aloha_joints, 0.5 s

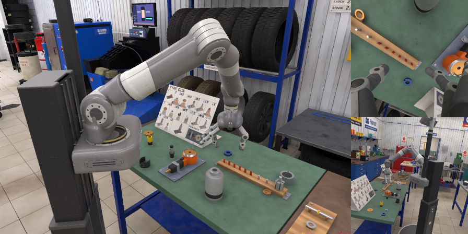R joints 13 55 50 102 -70 59 -114, 559 227 144, -1 0 -100, -95 32 1, 89, tips 0 -63 176, 30 124 157, 0 49 178, -30 125 157. Torso joints 919. Base. Camera 229 -784 752, 8 91 -40, 100 -9 -2
[0.222, 0.965, 0.873, 1.788, -1.223, 1.028, -1.982, 0.58, 0.000, -0.063, 0.176, 0.030, 0.124, 0.157, 0.000, 0.049, 0.178, -0.030, 0.125, 0.157, 0.919, 0.000, 0.000, 0.000]

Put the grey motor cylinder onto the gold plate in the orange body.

[0.233, 1.083, 0.810, 1.496, -1.204, 1.124, -2.073, 0.46, 0.000, -0.052, 0.176, 0.030, 0.123, 0.159, 0.000, 0.038, 0.177, -0.030, 0.123, 0.159, 0.918, 0.000, 0.000, 0.000]
